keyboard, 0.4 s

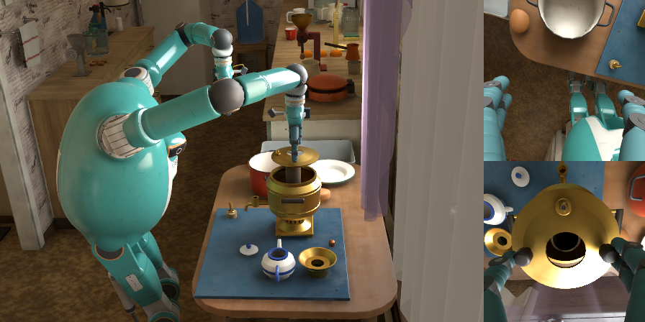R 121 777 1714, -2 100 0, 10 0 100, 113, tips 0 -66 146, 12 64 147, -12 64 147. L -97 734 2032, 1 100 0, 11 0 -99, 126, tips 0 75 145, 12 -74 147, -12 -74 147. Camera 1085, -2 43 90, 100 6 0

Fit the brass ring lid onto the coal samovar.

R> a7 f23 w2 x15
